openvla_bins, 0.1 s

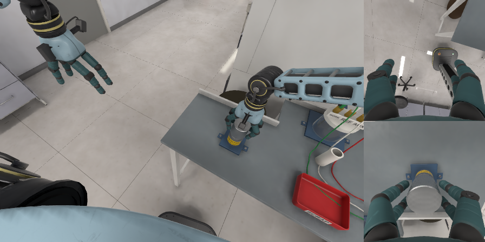R 218 26 595, 0 58 82, -84 -44 31, 56, tips 19 -36 131, 19 36 131, -19 36 131, -19 -36 131. L -275 -114 449, 0 58 82, 96 24 -17, 112, tips 19 66 131, 19 -66 131, -19 -66 131, -19 66 131. Base. Camera 617, 0 -58 -82

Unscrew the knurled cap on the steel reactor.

128 128 128 128 128 128 130 128 128 128 128 128 128 128 128 128 128 128 128 128 128 128 128 128 128 255 128 128 128 128 128 128 128 128 128 128 128 128 128 128 128
